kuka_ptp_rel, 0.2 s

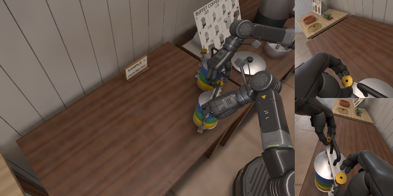R joints 94 -2 -69 32 104 -75 -22, 607 82 193, -30 17 -94, 50 87 0, 44, tips 15 17 124, 24 76 125, 6 76 125, -10 40 66, -21 39 60. L joints 96 42 -82 102 51 -99 120, 582 227 194, 29 -19 -94, -50 -87 2, 22, tips 15 -26 125, 24 -63 125, 7 -62 125, -10 -43 56, -22 -42 51. Torso joints 246. Base. Camera 507 728 883, 35 -47 -81, -81 -58 -1

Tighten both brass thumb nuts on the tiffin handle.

R: GRIP(35.1)
R: SET_thumb({thumb_x 0.0, thumb_y 4.8, thumb_z 0.0})
R: SET_index({index_x 0.0, index_y -5.1, index_z 0.0})
R: SET_middle({middle_x 0.0, middle_y -5.3, middle_z 0.2})
L: GRIP(7.0)
L: SET_thumb({thumb_x -1.0, thumb_y -1.3, thumb_z -0.1})
L: SET_middle({middle_x -0.9, middle_y 1.0, middle_z 0.0})
